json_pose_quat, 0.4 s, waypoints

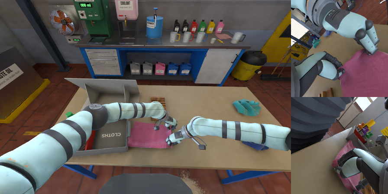R 321 -151 879, 0 1 -100, -3 100 1, 0, tips 15 37 101, 17 51 105, 4 48 104. L 415 -149 878, -1 1 -100, -2 100 1, 0, tips 14 -39 101, 17 -50 106, 3 -49 105. Base. Head 0 45. Camera 86 -2 1504, 69 0 -72, 0 -100 0
{"right": {"position": [0.321, -0.151, 0.879], "rotation": [0.001, -0.015, 1.000, 0.003], "gripper": 0.000, "thumb": [0.015, 0.037, 0.101], "index": [0.017, 0.051, 0.105], "middle": [0.004, 0.048, 0.104]}, "left": {"position": [0.415, -0.149, 0.878], "rotation": [0.003, 0.010, -1.000, -0.004], "gripper": 0.000, "thumb": [0.014, -0.039, 0.101], "index": [0.017, -0.050, 0.106], "middle": [0.003, -0.049, 0.105]}, "base": [0.000, 0.000, 0.000], "head": [0.001, 0.785]}

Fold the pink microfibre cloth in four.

{"right": {"position": [0.321, -0.155, 0.873], "rotation": [0.001, -0.015, 1.000, 0.002], "thumb": [0.018, 0.063, 0.085], "index": [0.017, 0.026, 0.093], "middle": [0.004, 0.037, 0.099]}, "left": {"position": [0.415, -0.153, 0.873], "rotation": [0.001, 0.010, -1.000, -0.004], "thumb": [0.018, -0.064, 0.085], "index": [0.016, -0.024, 0.092], "middle": [0.004, -0.037, 0.099]}}
